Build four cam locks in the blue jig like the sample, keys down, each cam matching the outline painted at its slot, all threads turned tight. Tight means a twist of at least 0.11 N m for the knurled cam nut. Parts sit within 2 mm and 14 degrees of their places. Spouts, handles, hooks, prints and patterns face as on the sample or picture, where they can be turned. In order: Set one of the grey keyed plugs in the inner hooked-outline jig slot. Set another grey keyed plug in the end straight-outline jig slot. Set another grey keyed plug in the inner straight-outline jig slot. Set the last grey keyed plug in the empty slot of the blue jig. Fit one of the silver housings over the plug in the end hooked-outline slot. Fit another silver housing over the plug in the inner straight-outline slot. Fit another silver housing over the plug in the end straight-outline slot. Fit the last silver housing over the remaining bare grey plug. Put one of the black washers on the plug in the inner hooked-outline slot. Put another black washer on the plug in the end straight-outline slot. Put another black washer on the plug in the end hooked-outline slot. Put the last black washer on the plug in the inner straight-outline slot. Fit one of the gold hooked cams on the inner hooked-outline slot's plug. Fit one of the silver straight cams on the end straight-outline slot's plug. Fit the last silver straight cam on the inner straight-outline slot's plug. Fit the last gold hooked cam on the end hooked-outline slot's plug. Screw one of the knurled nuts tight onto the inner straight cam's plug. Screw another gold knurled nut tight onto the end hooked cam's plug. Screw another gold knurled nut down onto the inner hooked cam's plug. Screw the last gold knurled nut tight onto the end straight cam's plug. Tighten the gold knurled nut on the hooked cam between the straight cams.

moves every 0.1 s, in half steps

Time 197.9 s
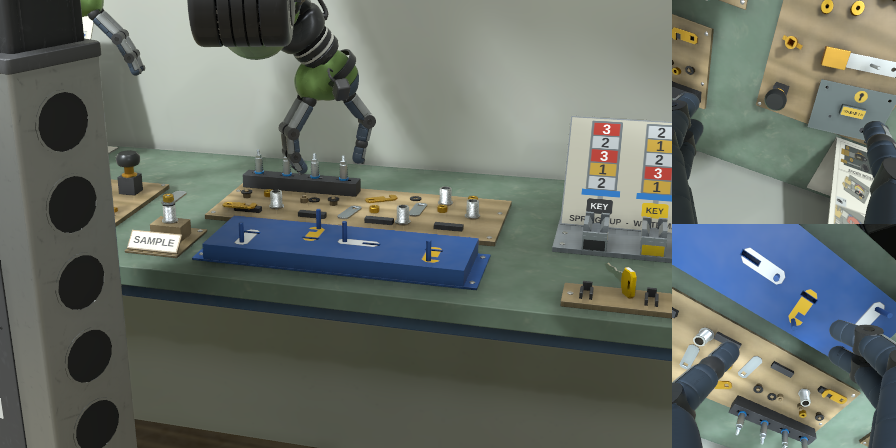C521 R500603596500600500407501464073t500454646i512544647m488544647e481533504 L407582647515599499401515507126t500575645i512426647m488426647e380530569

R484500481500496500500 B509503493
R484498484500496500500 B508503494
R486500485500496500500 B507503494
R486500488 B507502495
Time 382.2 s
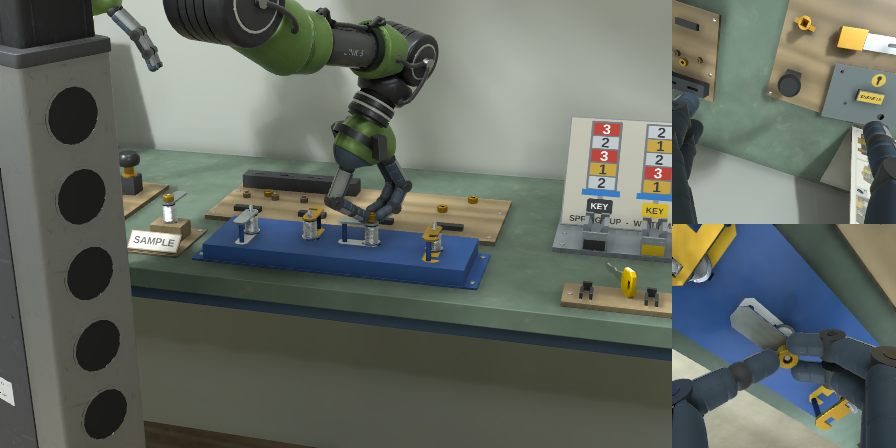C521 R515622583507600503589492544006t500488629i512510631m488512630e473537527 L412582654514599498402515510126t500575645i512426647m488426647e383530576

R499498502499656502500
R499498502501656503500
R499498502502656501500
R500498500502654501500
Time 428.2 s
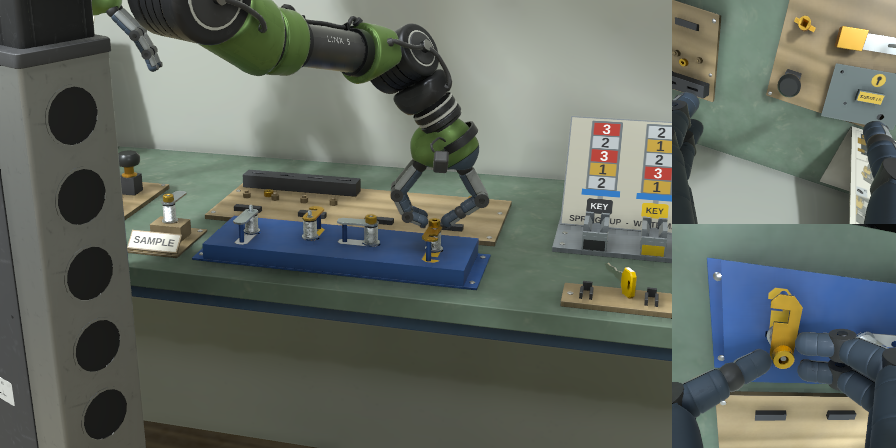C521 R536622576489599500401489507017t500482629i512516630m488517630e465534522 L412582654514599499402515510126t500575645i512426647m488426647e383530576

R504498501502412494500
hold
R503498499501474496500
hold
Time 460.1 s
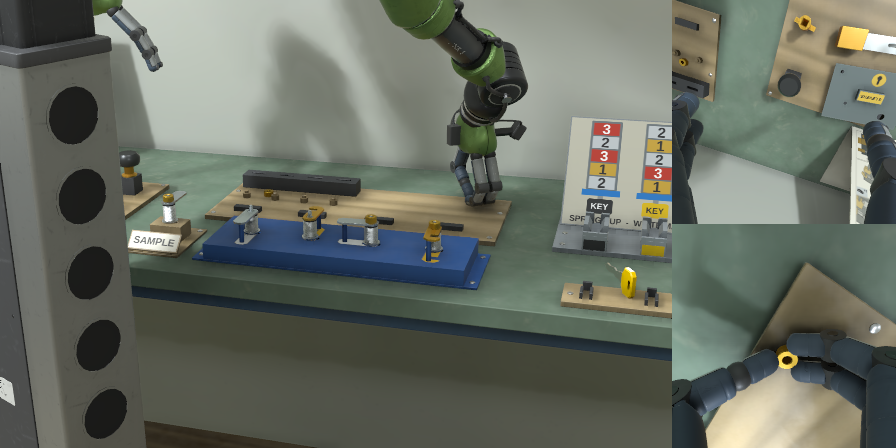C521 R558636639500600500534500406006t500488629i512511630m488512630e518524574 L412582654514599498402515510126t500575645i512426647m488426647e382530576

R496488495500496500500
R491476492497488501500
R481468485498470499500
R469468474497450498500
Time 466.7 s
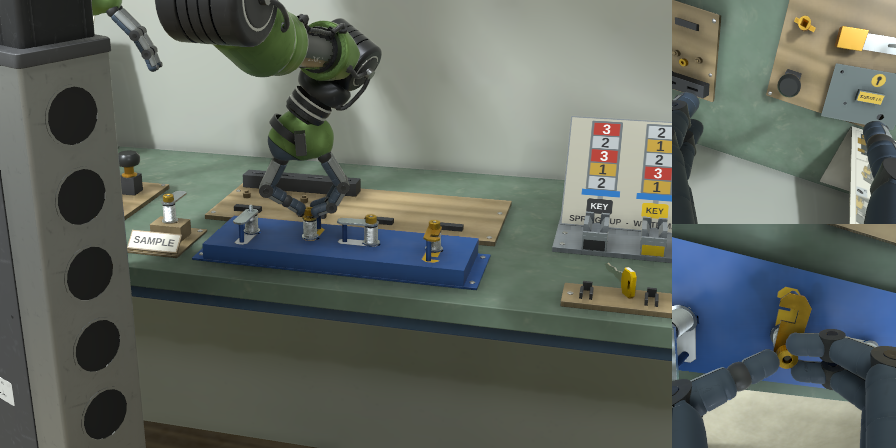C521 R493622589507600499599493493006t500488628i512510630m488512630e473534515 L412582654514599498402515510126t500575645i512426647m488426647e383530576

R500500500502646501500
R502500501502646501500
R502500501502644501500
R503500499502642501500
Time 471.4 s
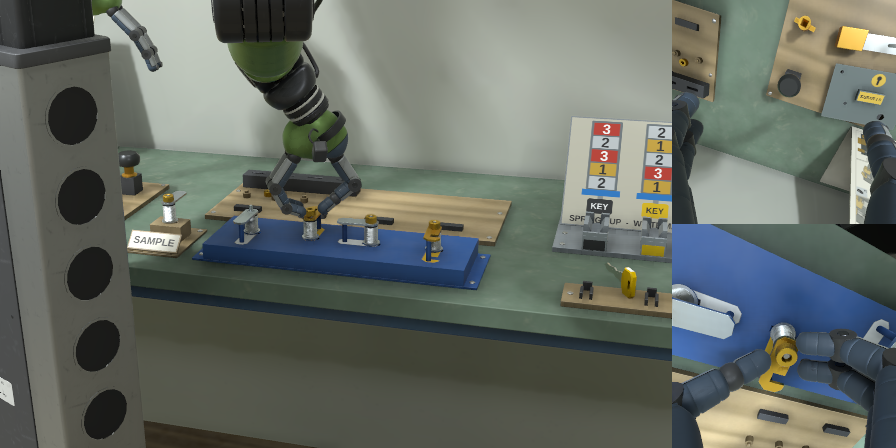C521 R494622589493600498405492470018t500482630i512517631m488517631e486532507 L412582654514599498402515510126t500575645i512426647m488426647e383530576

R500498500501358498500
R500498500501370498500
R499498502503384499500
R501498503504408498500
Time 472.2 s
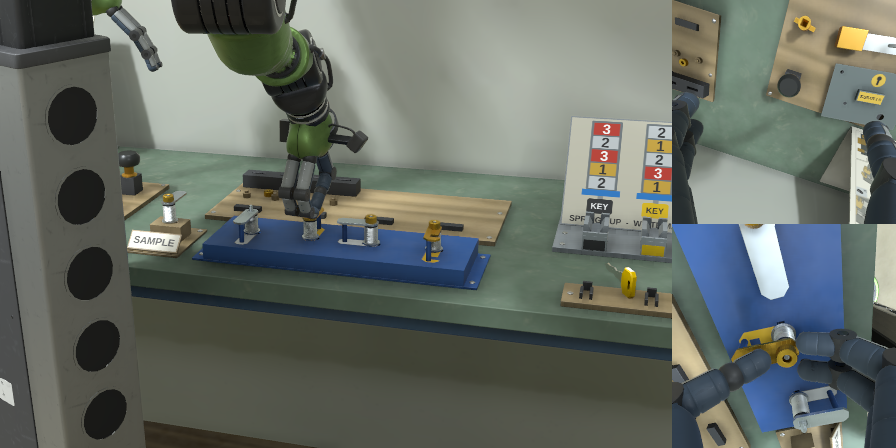C521 R494622589497600495461494408018t500482630i512517631m488517631e479529499 L412582654514599499402515510126t500575645i512426647m488426647e383530576

hold
hold
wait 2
Rt500502499i500499499m500498499
Rt500504498i500497498m500497498
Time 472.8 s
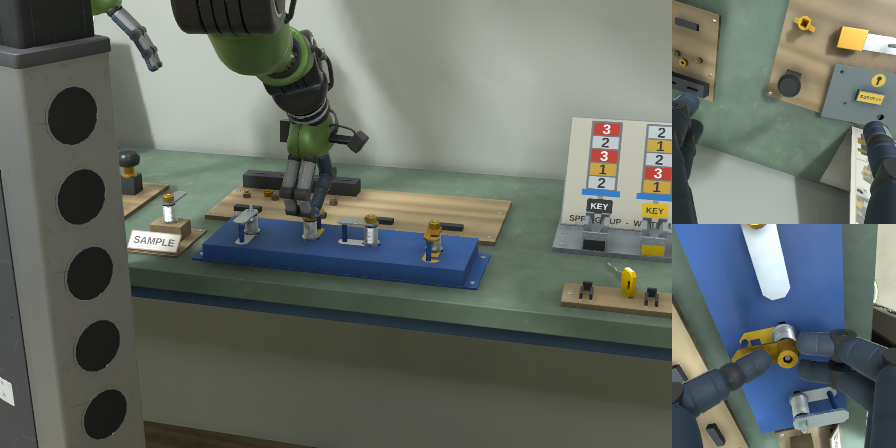C521 R494622589497600494462494408017t500482630i512517631m488517631e479529499 L412582654514599499402515510126t500575645i512426647m488426647e383530576

Rt500505500i500495500m500495500
Rm500495500
Rt500504501i500496501
Rt500500501i500495500m500501500
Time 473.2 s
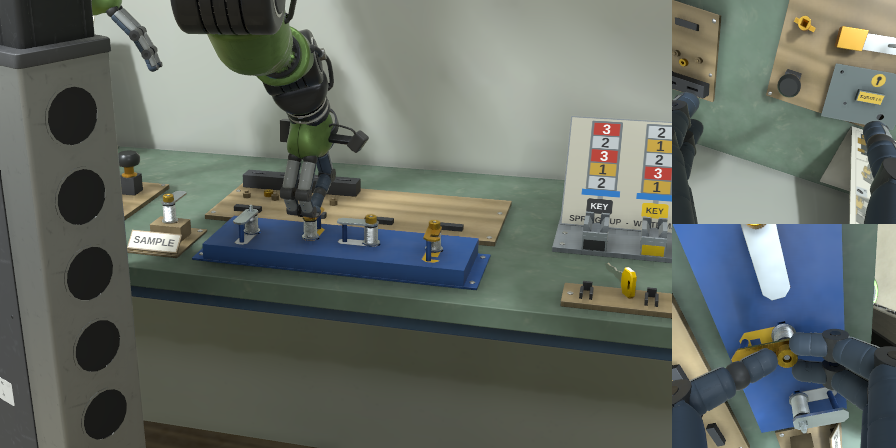C521 R494622589497600494462494408008t500487630i512512631m488513631e479529499 L412582654514599499402515510126t500575645i512426647m488426647e383530576

R498500499t500499500i500495500m500501500
Ri500495500
Rt500503498i500500499m500498499
Rt500506497i500500498m500496498
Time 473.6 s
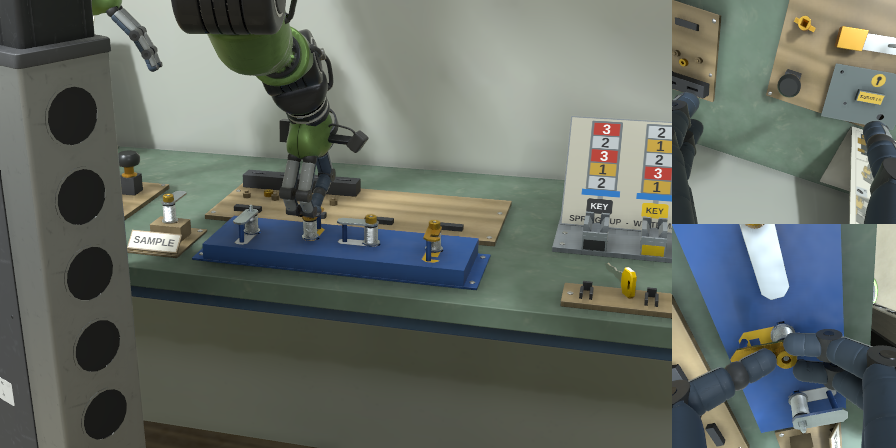C521 R494622589497600494462494408008t500486630i512509631m488513631e479529499 L412582654514599499402515510126t500575645i512426647m488426647e383530576

R500500500500512500500t500505498m500497499
R500500500500538500500i500498499m500497499
R501500498500568500500m500496498
R501500498500598500500m500495498
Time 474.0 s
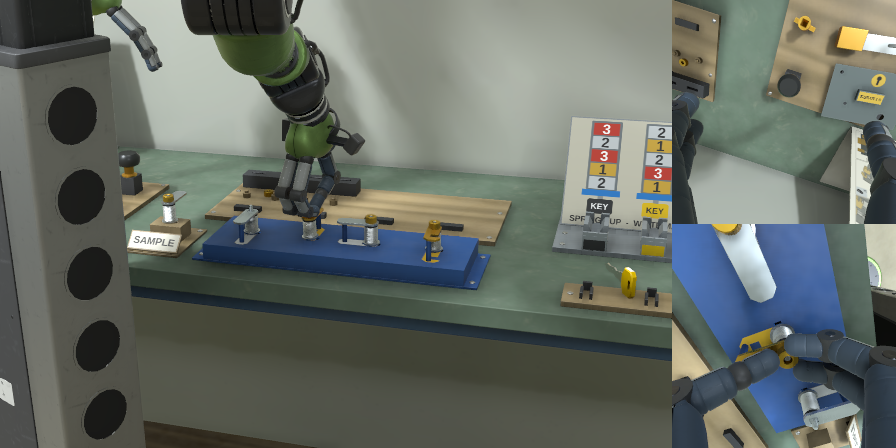C521 R493622589496600494444493418006t500488629i512509630m488513631e481529499 L412582654515599499402515510126t500575645i512426647m488426647e383530576

R503498499501620498500t500504498
R502498501501636498500
R503498502502648497500
R502498501499652497500t500505498i500498499m500494497
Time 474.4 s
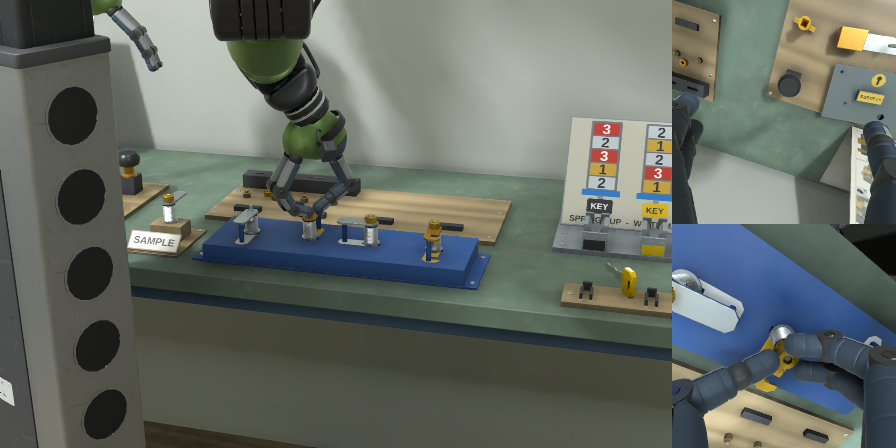C521 R494622589493600499404492474005t500488629i512509630m488513631e486532504 L412582654514599499402515510126t500575645i512426647m488426647e383530576

R502498501499656497500i500497499
R498498499498656499500
R498498499498656499500t500505497m500493496
R498500499498656499500
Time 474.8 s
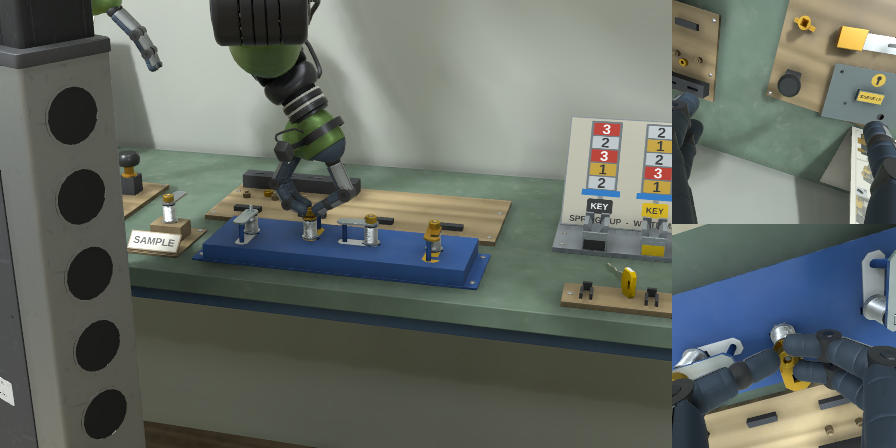C521 R494622589494600505416492554005t500489629i512508630m488513631e485535514 L412582654514599499402515510126t500575645i512426647m488426647e382530576

R498500499497656501500
R498498499497656501500
R498498499497654501500
R498498499497654501500
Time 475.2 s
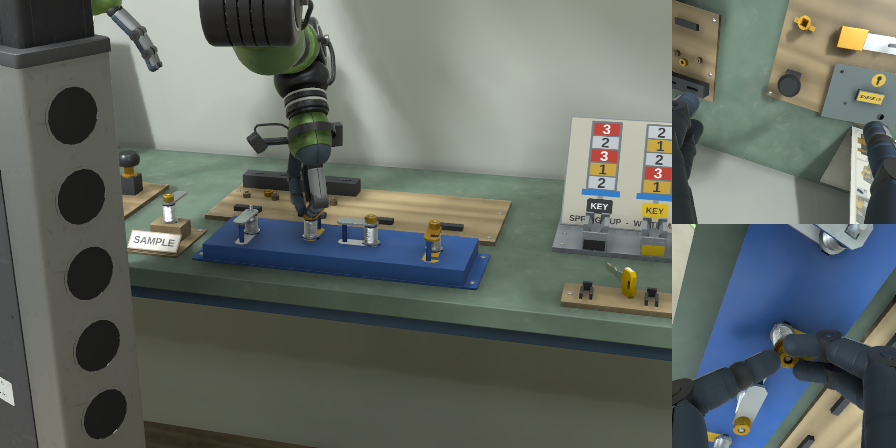C521 R493622589499600508482492598005t500489629i512508630m488513631e482536521 L412582654514599498402515510126t500575645i512426647m488426647e382530576

R497498501499654502500
R498498499499656502500
R498498499499656502500
R498498499499656502500
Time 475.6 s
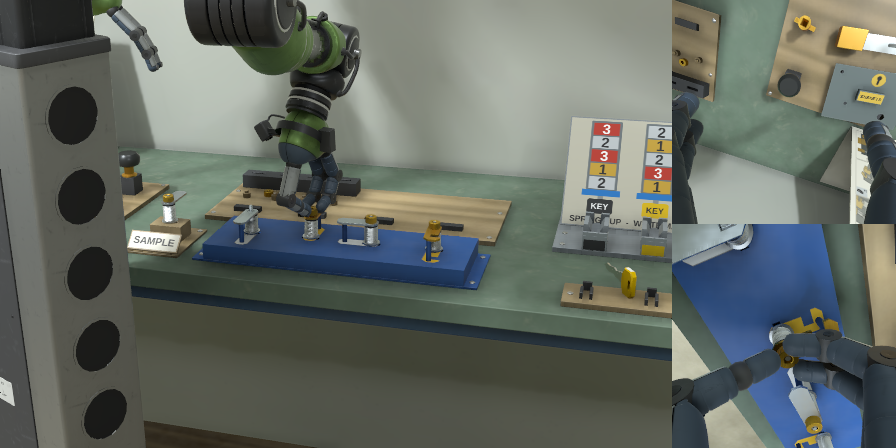C521 R493622589504600506560492579005t500489629i512508630m488513631e479536522 L412582654514599498402515510126t500575645i512426647m488426647e383530576

R498500499499654502500
R497498501499654502500t500505498m500492496
R497498501499656502500
R498498499501656503500
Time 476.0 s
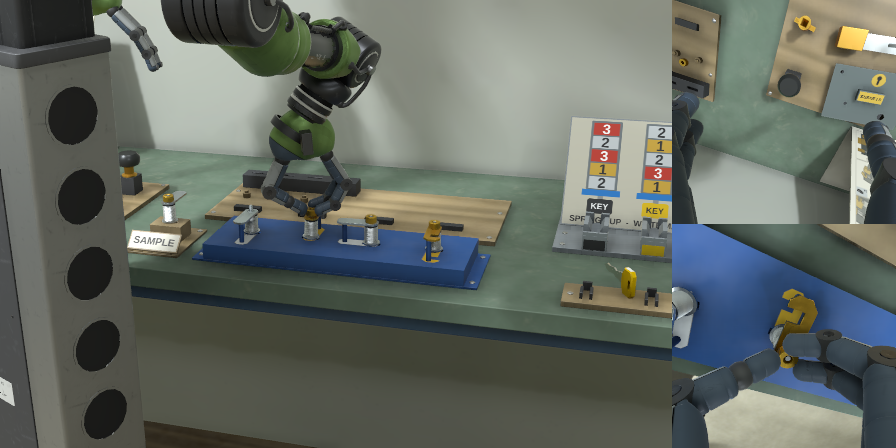C521 R493622590507600501599493510005t500489629i512508630m488513631e475535518 L412582654514599498402515510126t500575645i512426647m488426647e383530576

R498498499501656503500
R500498500502656501500
R500498500502654501500
R500498500502648501500
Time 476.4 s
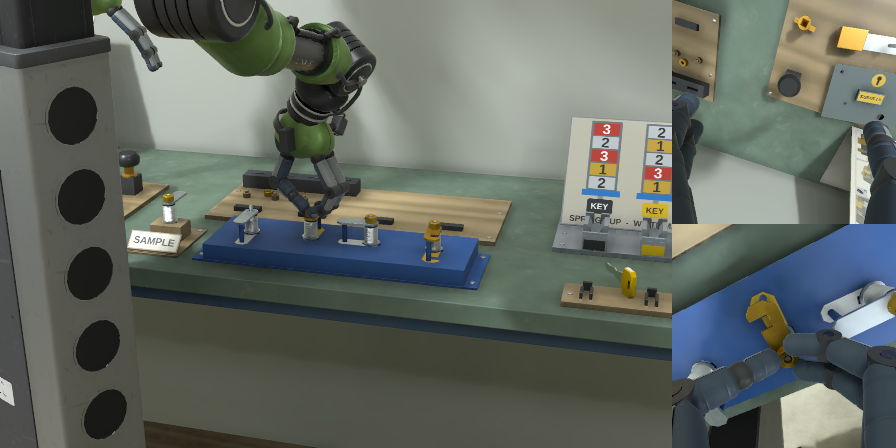C521 R493622589505600495574493434005t500489629i512508630m488513631e470532510 L412582654514599498402515510126t500575645i512426647m488426647e383530576

R500500500502642501500
R500500500503628499500i500499500m500491495
R500498500503612499500t500504498m500493496
R499498502503580499500t500502499m500497498
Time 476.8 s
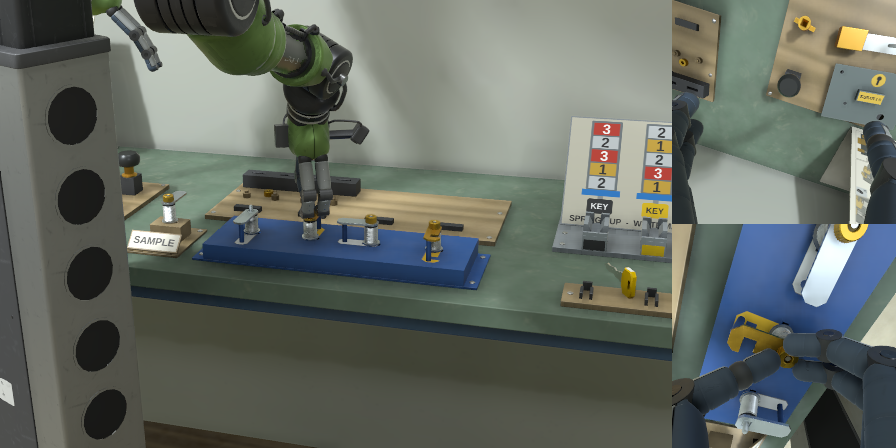C521 R494622589501600492516492402005t500489629i512508630m488513631e471530502 L412582654515599499402515510126t500575645i512426647m488426647e383530576

Rt500499500i500501500m500501500
Rt500498500i500502500m500502500
R499498502t500497500i500503500m500503500
Rt500496500i500505500m500504500
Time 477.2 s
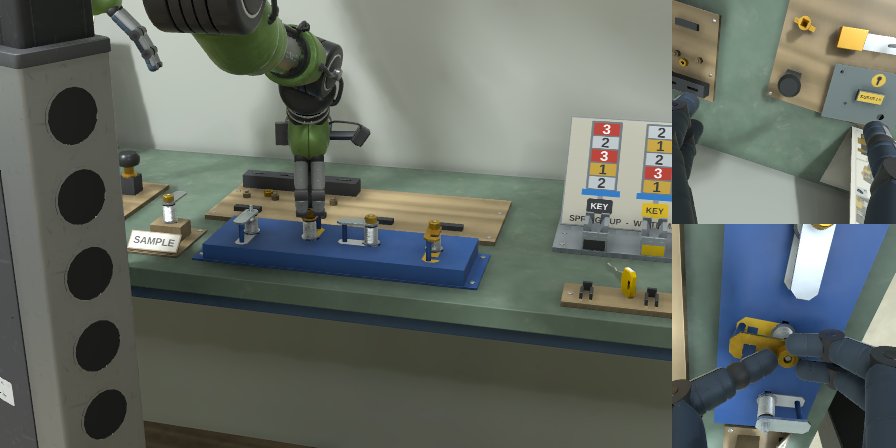C521 R493622589500600493503493400010t500486629i512510630m488516631e473529500 L412582654514599499402515510126t500575645i512426647m488426647e383530576

Rt500495500i500507500m500504500
Rm500501499
hold
hold
hold
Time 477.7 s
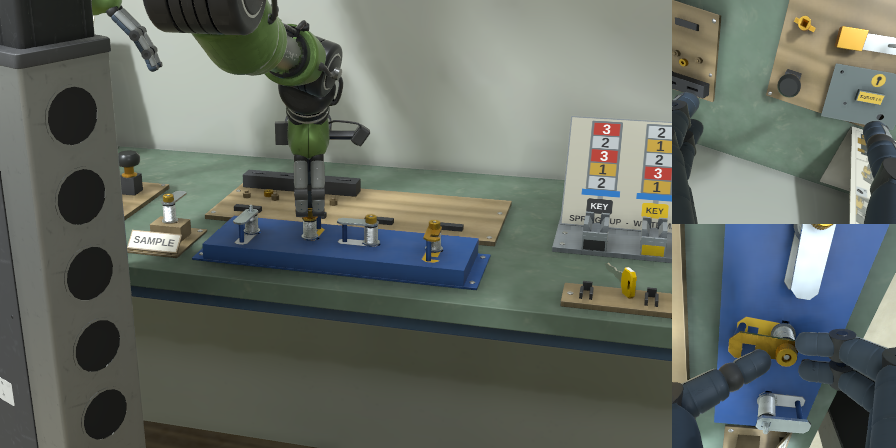C521 R493622589500600493503494400018t500482629i512517630m488518631e473529500 L412582654514599499402515510126t500575645i512426647m488426647e383530576

hold
R500500500500474500500
R498500499500444500500
R498500499500408500500
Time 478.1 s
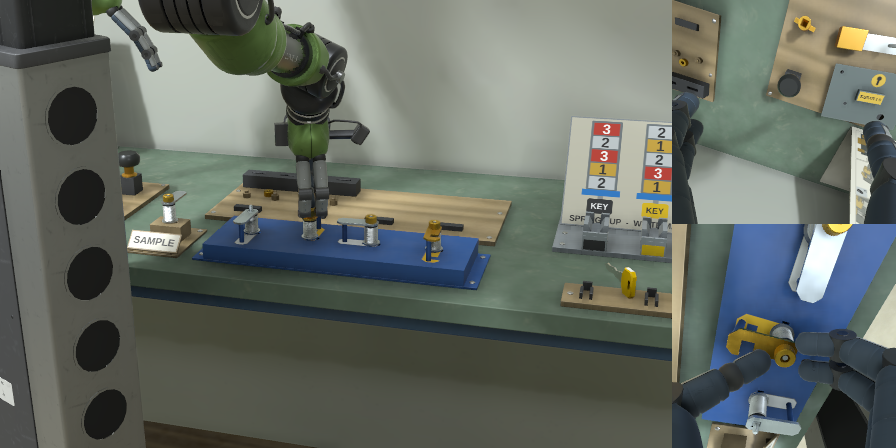C521 R493622589501600493518493402018t500482629i512517630m488517631e472529501 L412582654514599499402515510126t500575645i512426647m488426647e383530576

R497500501502384501500
R498498503502364501500
R497498505503354502500
R497498505503348502500
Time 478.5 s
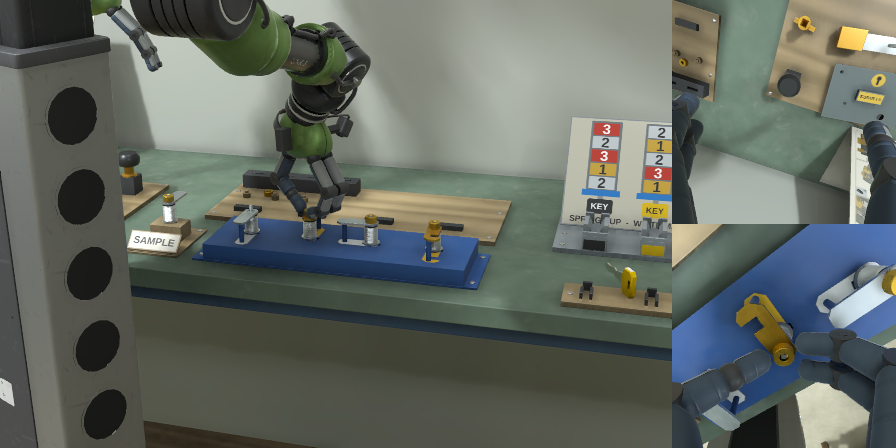C521 R493622589506600495577492437018t500482629i512517630m488517631e469531507 L412582654515599499402515510126t500575645i512426647m488426647e382530576

R498498503502346501500
R497498501501344503500
R498498499499344502500
R498500496499344502500
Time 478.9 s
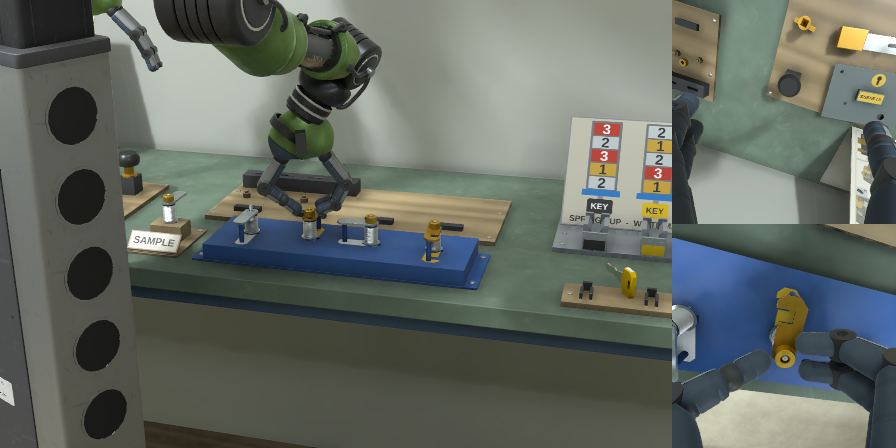C521 R493622589507600502599492514018t500482629i512517630m488517631e473535516 L412582654514599499402515510126t500575645i512426647m488426647e383530576

R499500497497344501500
R499500497497346501500
R499498497497346501500
R499498494497346501500
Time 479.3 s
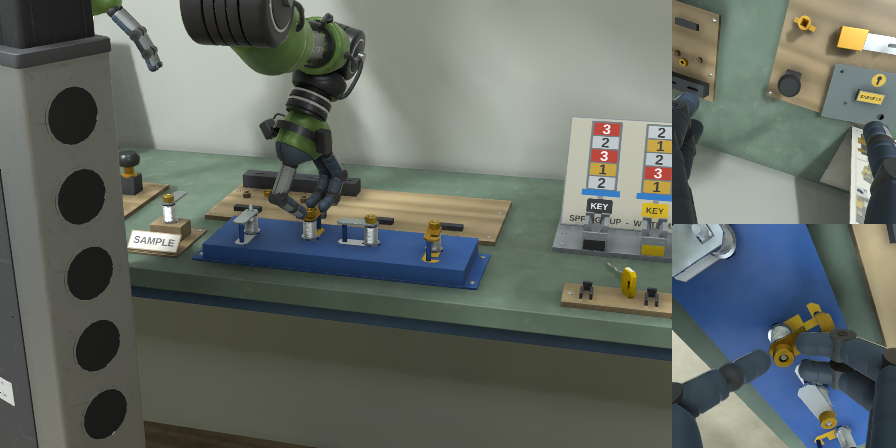C521 R493622589505600506565492576018t500482629i512517630m488517631e478536521 L412582654514599498402515510126t500575645i512426647m488426647e383530576

R499498497497346501500
R501498496497346501500
R499498497498346499500
R501498496498344499500
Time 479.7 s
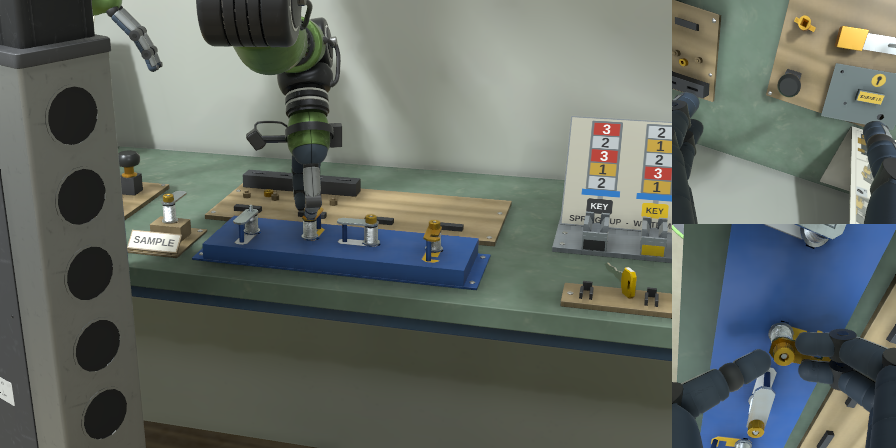C521 R493622589498600508479492597018t500482629i512517630m488517631e481536522 L412582654514599498402515510126t500575645i512426647m488426647e383530576

R502500497498344499500
R503500499498344499500
R503500499498344499500
R503498499499344497500
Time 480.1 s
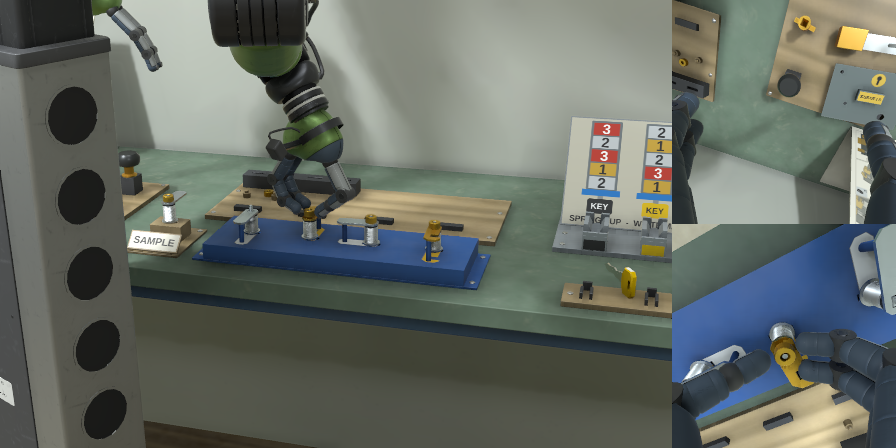C521 R493622589493600504414492550018t500482629i512517630m488517631e484535516 L412582654514599498402515510126t500575645i512426647m488426647e383530576

R503498499501344498500
R501498498501344498500
R501498498501346498500
R500498500501352498500
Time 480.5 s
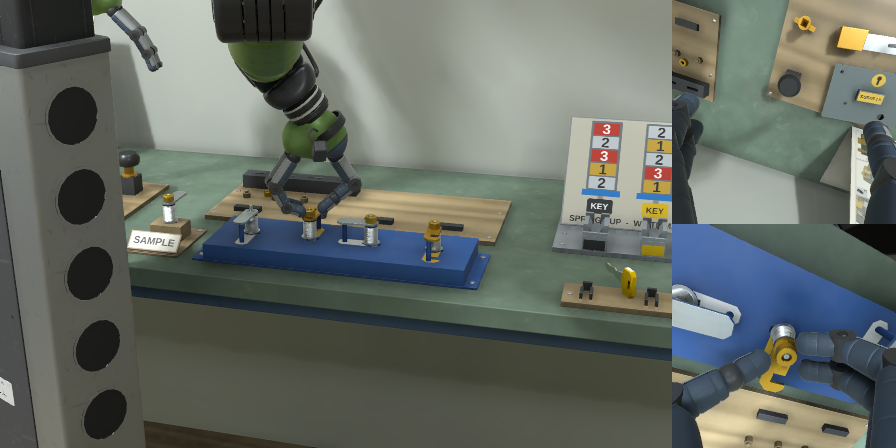C521 R493622589493600498402492480018t500482629i512517630m488517631e486532507 L412582654514599498402515510126t500575645i512426647m488426647e383530576

R500498500501360498500
R499500502503370499500
R501498503503384499500
R502498504504408498500
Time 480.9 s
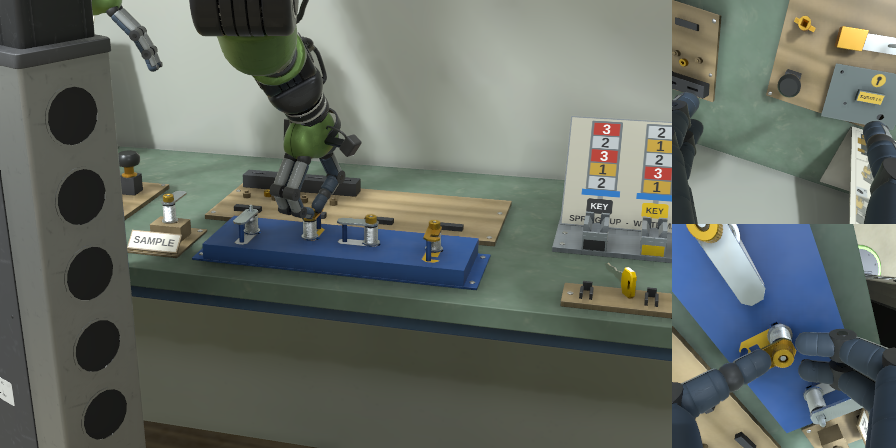C521 R493622589495600493445492417018t500482629i512517630m488517631e482530500 L412582654514599499402515510126t500575645i512426647m488426647e383530576

R504498505504442498500
R503498502504470498500
hold
R500500500
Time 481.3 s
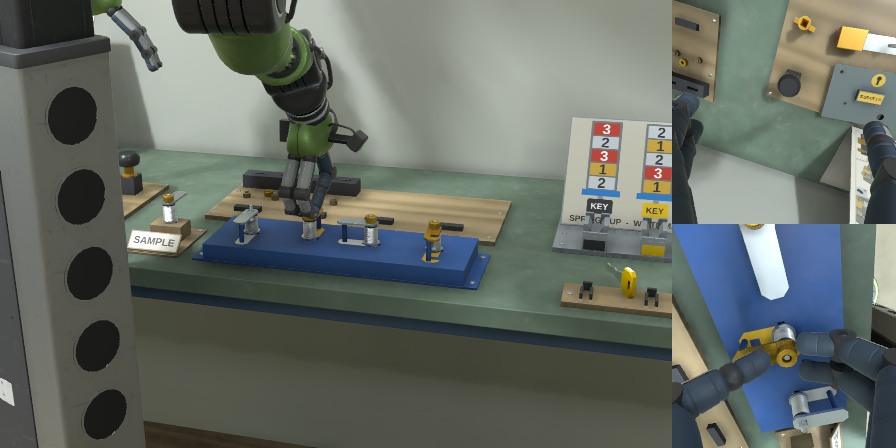C521 R494622589498600494462494408018t500482629i512517630m488517631e479529499 L412582654514599499402515510126t500575645i512426647m488426647e383530576

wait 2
Rt500501500
Rt500503498i500498499m500498499
Rt500505500i500495500m500495500
hold
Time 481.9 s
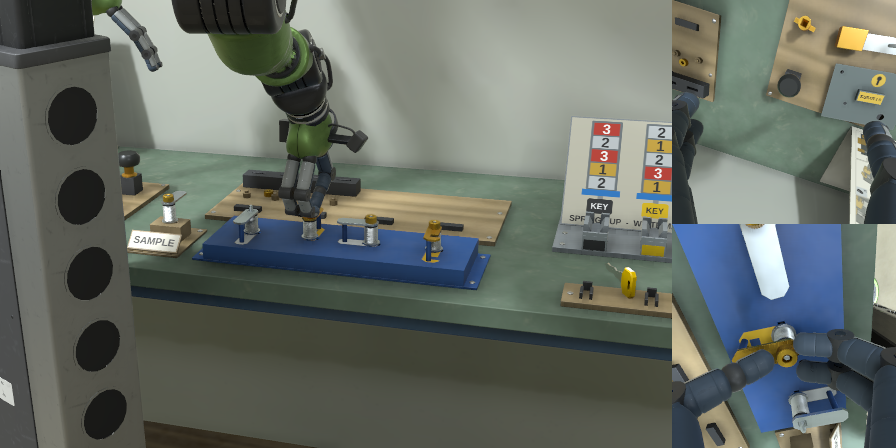C521 R494622589498600494462494408012t500485629i512514630m488515630e479529498 L412582654514599499402515510126t500575645i512426647m488426647e383530576

Rt500504501i500496501m500496501
Rt500504500i500495500m500495500
Rt500500501i500495500m500495500
Rt500499500i500495500m500500499
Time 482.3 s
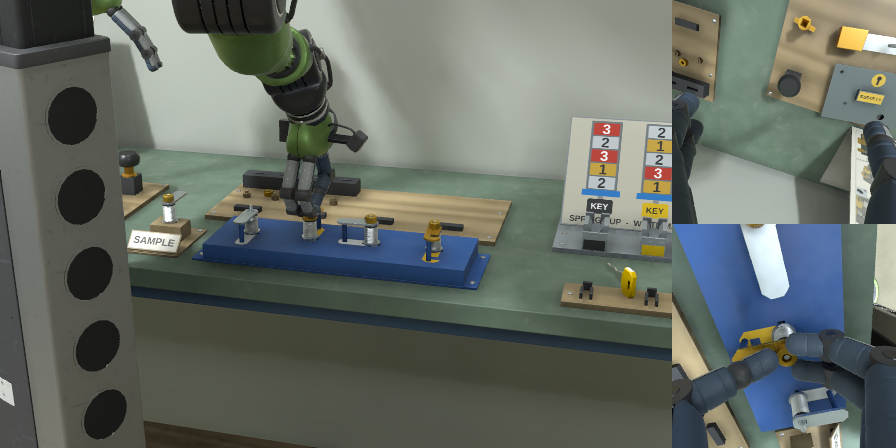C521 R494622589498600494462494408007t500487630i512509631m488512631e479529498 L412582654514599499402515510126t500575645i512426647m488426647e383530576

R498502499i500495500
Rt500502499i500500499m500498499
Rt500504498i500499499m500496499
Rt500506497i500498498m500495498
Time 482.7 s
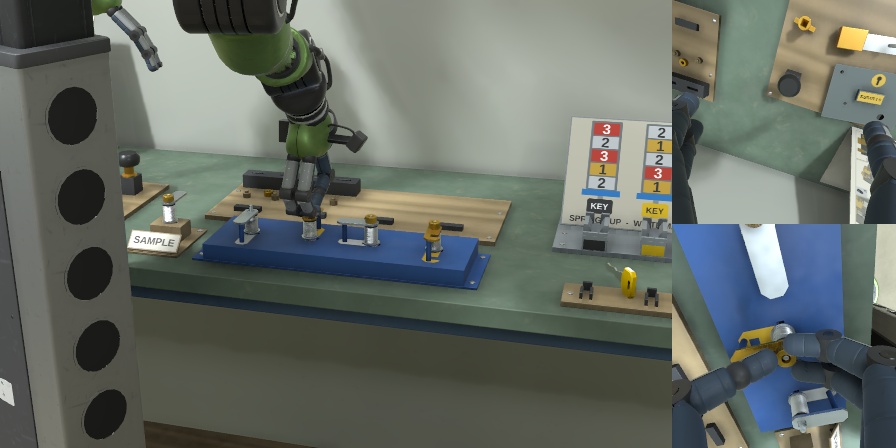C521 R493622589498600494462494408006t500487629i512508630m488512631e479529498 L412582654514599499402515510126t500575645i512426647m488426647e383530576

Rm500495498
R500500500499504502500i500497498
R500500500499526502500
R500500500499556502500m500494497
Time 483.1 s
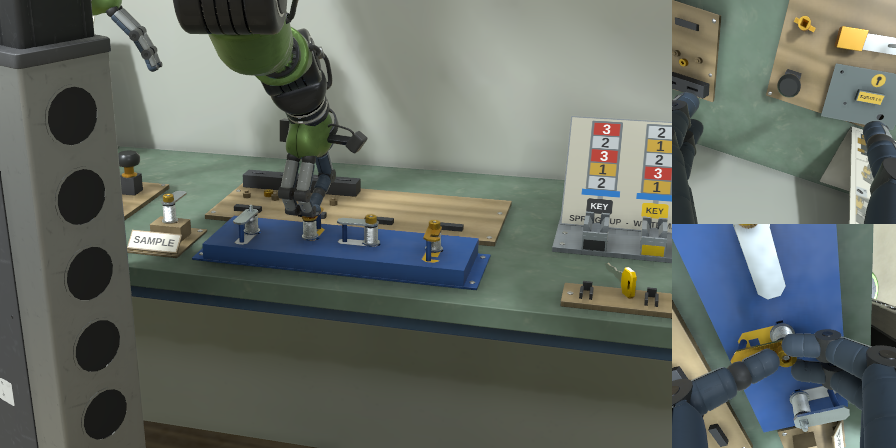C521 R493622589497600494456493410005t500488629i512507630m488512631e479529499 L412582654515599499402515510126t500575645i512426647m488426647e383530576

R500502500500588500500
R503500499501612498500t500505498
R503500499499630497500i500497499m500493496
R504500501499644497500
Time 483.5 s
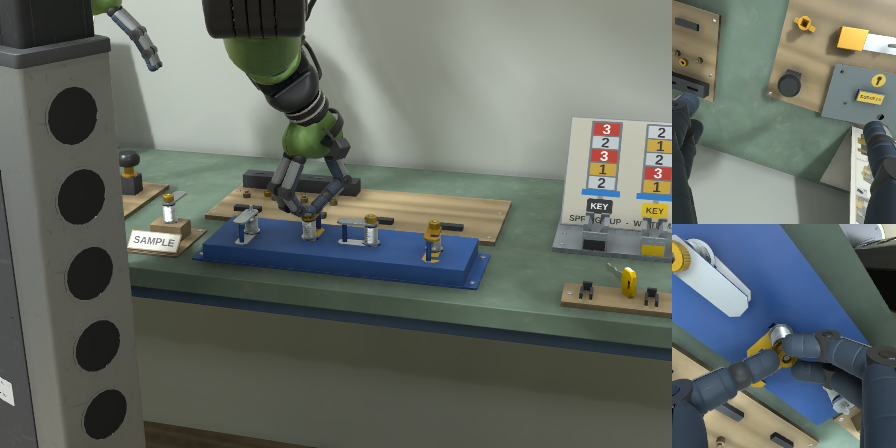C521 R493622589493600496420492441004t500488629i512507630m488512631e485530502 L412582654514599499402515510126t500575645i512426647m488426647e383530576

R502500501499652497500
R502500501499654497500
R500500500499656497500
R499500497497656498500
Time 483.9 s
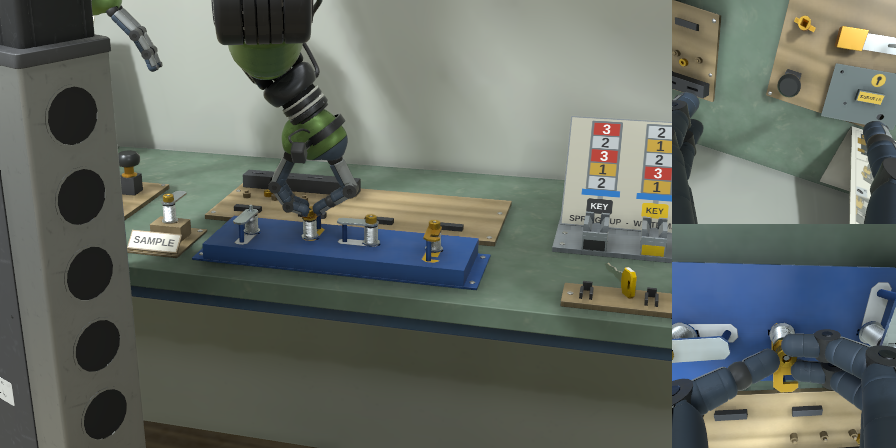C521 R493622589493600503404492527004t500488629i512507630m488512631e486534511 L412582654514599499402515510126t500575645i512426647m488426647e382530576

R499500497497656498500
R498500499497656501500
R497500498497656501500
R497500498497656501500
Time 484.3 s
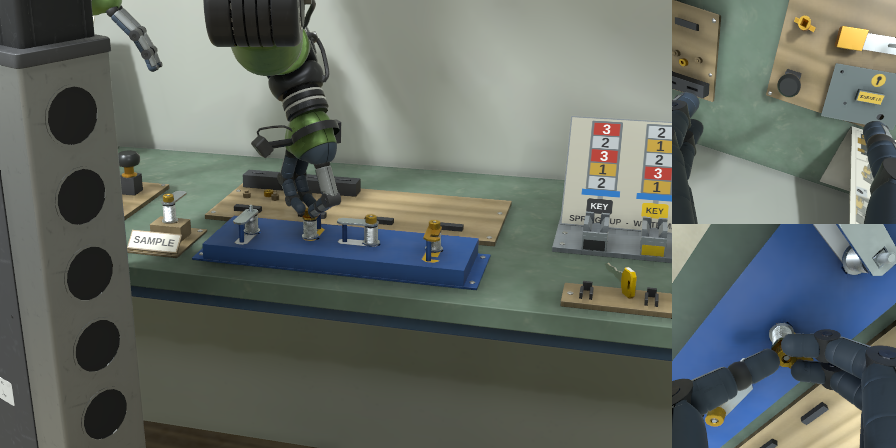C521 R493622589497600507446492584004t500488629i512507630m488512631e483536519 L412582654514599499402515510126t500575645i512426647m488426647e382530576

R497500498496654502500
R498500499496654502500
R498500499499654502500
R498500499499656502500i500498500m500492495
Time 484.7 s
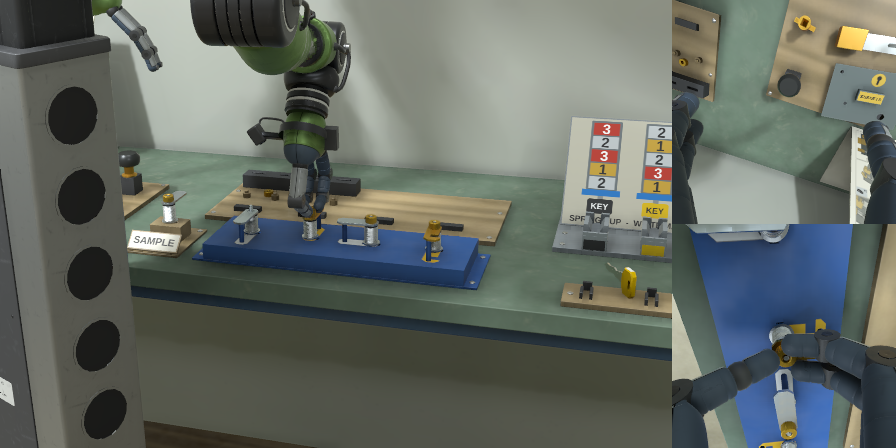C521 R493622589502600507525493597004t500488629i512507630m488512631e480537522 L412582654514599498402515510126t500575645i512426647m488426647e383530576

R498500499499656502500
R498500499499656502500
R498500499499656502500
R499500502499656502500
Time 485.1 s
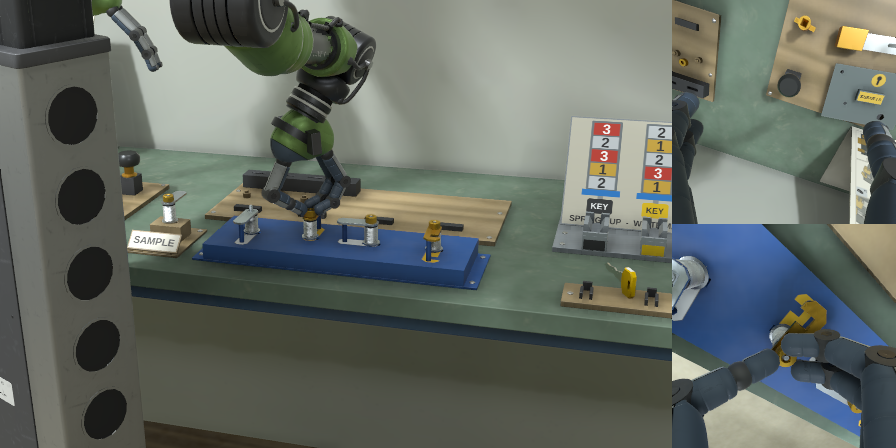C521 R493622589506600504588493547004t500488629i512507630m488512631e476536520 L412582654514599498402515510126t500575645i512426647m488426647e383530576

R500500500499656502500
R499500502499656502500
R500500500501656503500
R500500500502654501500
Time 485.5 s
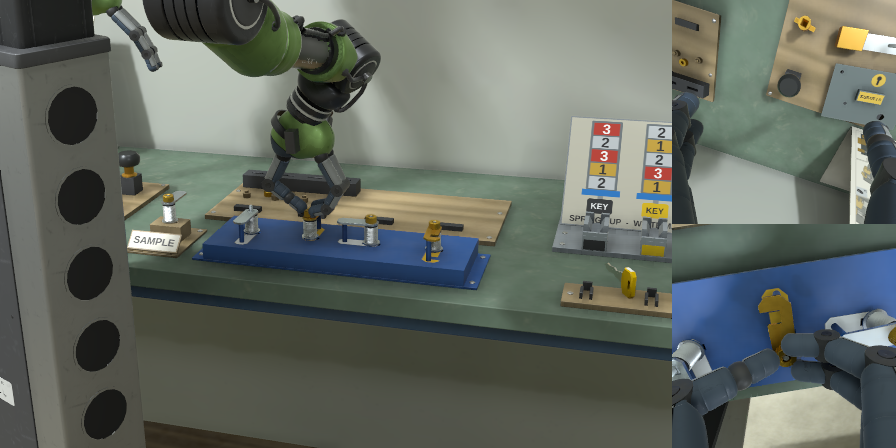C521 R493622590506600497590493457004t500488629i512507630m488512631e471534513 L412582654514599498402515510126t500575645i512426647m488426647e383530576

R500500500502650501500
R500500500500644500500
R500500500503634499500
R500500500503620499500
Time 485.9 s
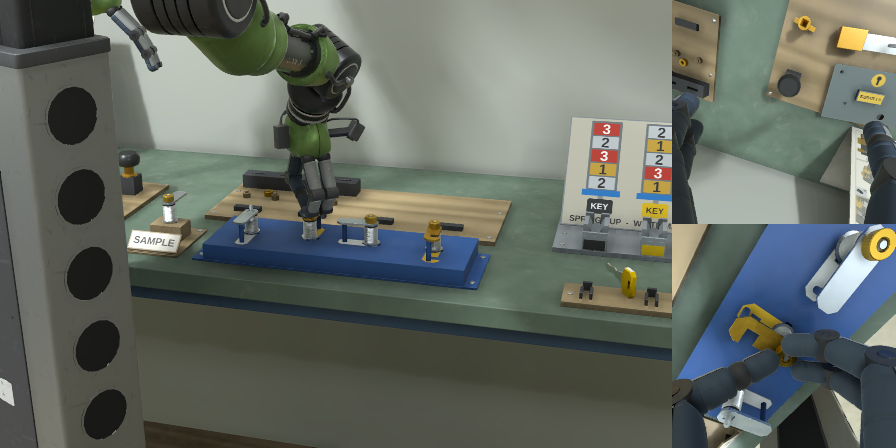C521 R493622589502600492536492407004t500488629i512507630m488512631e470530505 L412582654515599498402515510126t500575645i512426647m488426647e383530576

R500498500503594499500t500503499i500499500m500495497
R501498503503558499500t500501500i500499500m500499500
Rt500499500i500501500m500501500
R499498502t500497500i500503500m500503500
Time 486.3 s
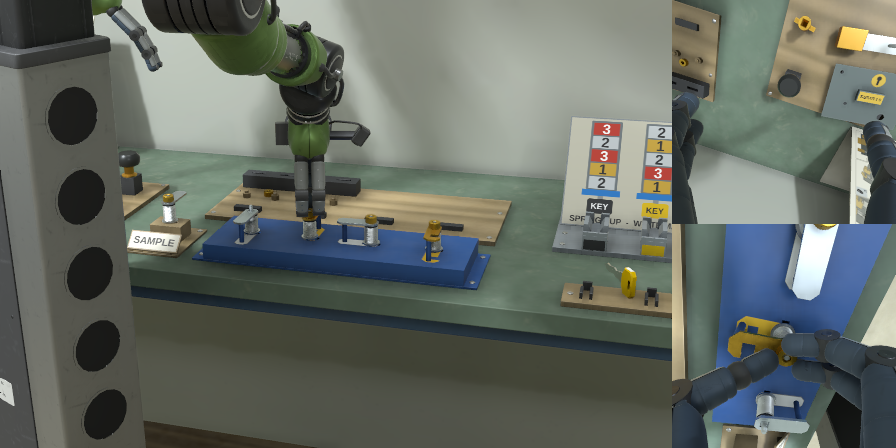C521 R493622589500600493504493400006t500487629i512507630m488513631e473529500 L412582654514599499402515510126t500575645i512426647m488426647e383530576

R500498500501504498500t500496500i500505500m500504500
Rt500494500i500509500m500505499
R500500500t500497500i500508500m500503499
hold
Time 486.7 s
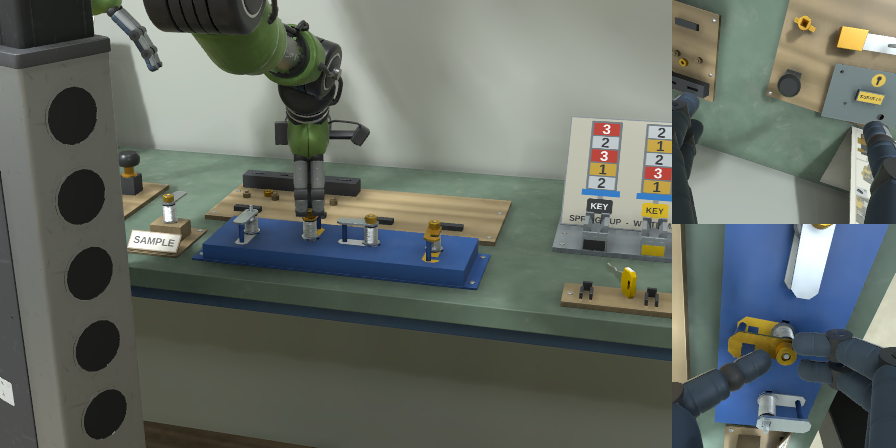C521 R493622589500600494503494400017t500482629i512515630m488517630e473529500 L412582654515599499402515510126t500575645i512426647m488426647e383530576

hold
hold
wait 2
R498500499500474500500
R498500499500444500500
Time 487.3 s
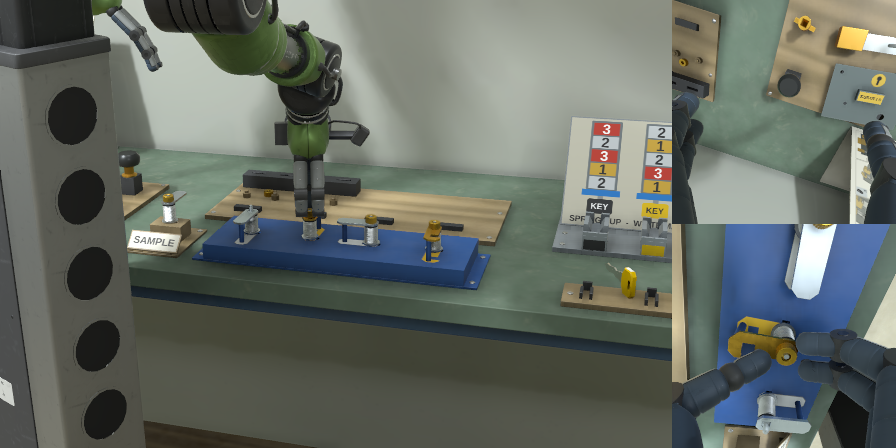C521 R493622589500600494505494400018t500482629i512517630m488517630e473529500 L412582654514599499402515510126t500575645i512426647m488426647e383530576

R498500499500410500500
R497498501500388500500
R498498503502370501500
R497498505503358502500
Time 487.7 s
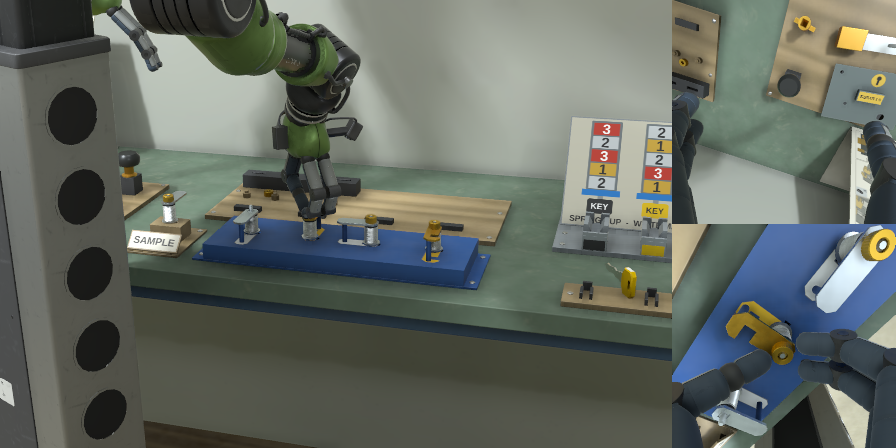C521 R493622589504600493554492416018t500482629i512517630m488517630e469531505 L412582654514599499402515510126t500575645i512426647m488426647e382530576

R498498503502352504500
R499498502501350503500
R498498499501350503500
R498500499499350502500
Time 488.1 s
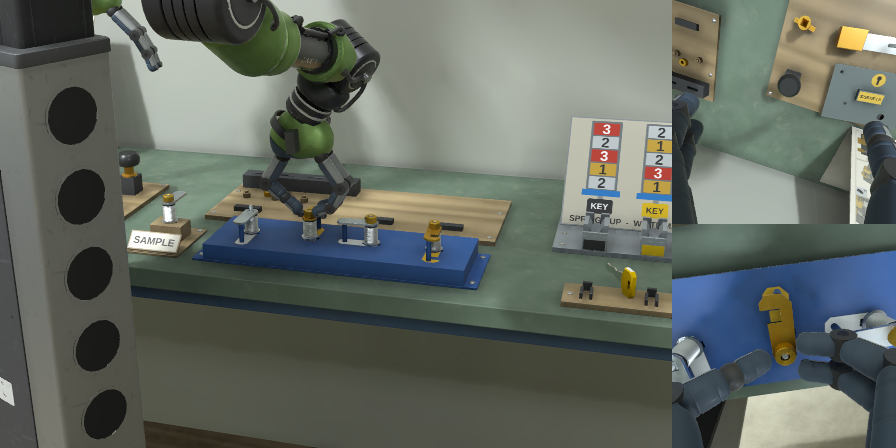C521 R493622589507600499597493479018t500482629i512517630m488517630e472534514 L412582654514599499402515510126t500575645i512426647m488426647e382530576

R498500496499350502500
R499498497499350502500
R499498497499350502500
R499498497497352501500
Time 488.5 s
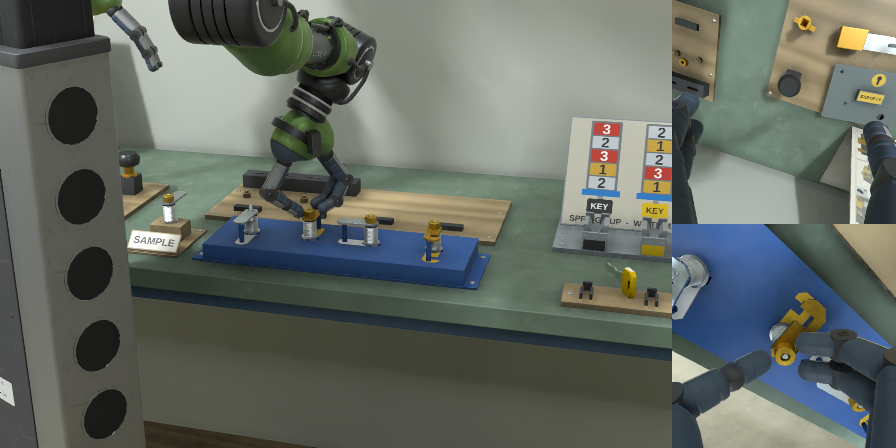C521 R493622589506600504588493547018t500482629i512517630m488517630e477536520 L412582654514599499402515510126t500575645i512426647m488426647e383530576

R499500497497352501500
R499500497498352499500
R501498498498350499500
R499498497498350499500
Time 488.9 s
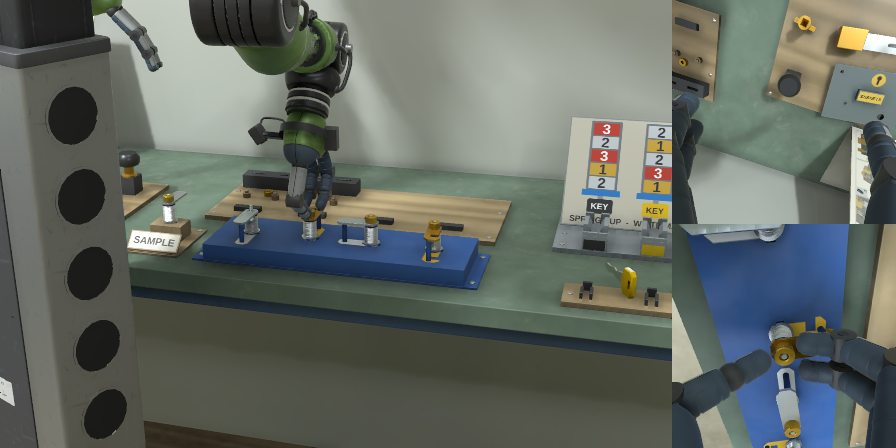C521 R493622589502600507529492596018t500482629i512517630m488517630e481536522 L412582654514599498402515510126t500575645i512426647m488426647e383530576

R502498497497350501500
R502500497497350501500
R501500498498350499500
R501498498500350500500
